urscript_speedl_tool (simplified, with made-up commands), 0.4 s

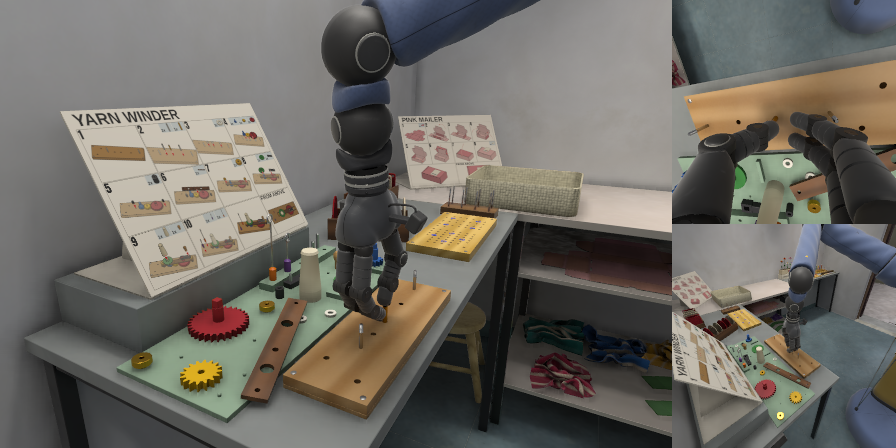R 62 306 613, 11 99 11, -66 16 -73, 12, tips 0 -18 177, 15 17 178, -15 17 178. Base. Camera 373, 0 29 96, 100 0 0

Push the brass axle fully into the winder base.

speedl(in_tool([-0.005, -0.005, -0.027, -0.01, -0.01, -0.04]), a=5)
rq_move(231)
set_thumb([0.000, 0.000, 0.000])
set_index([0.000, 0.000, 0.000])
set_middle([0.000, 0.000, 0.000])
set_base([0.000, 0.000, 0.000])
